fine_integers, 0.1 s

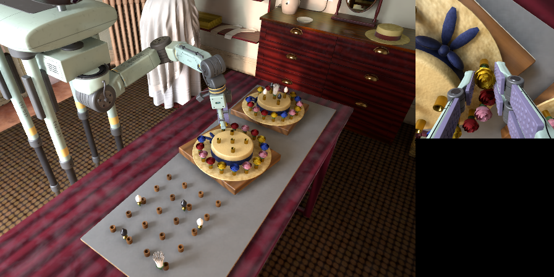R 638 264 909, 15 11 -98, -47 88 3, 25. Base. Camera 1152 -604 1639, -44 64 -63, 82 57 1
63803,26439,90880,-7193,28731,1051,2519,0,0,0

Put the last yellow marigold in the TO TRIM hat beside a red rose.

63803,26439,90280,-7197,28731,1043,2090,-9,-7,0
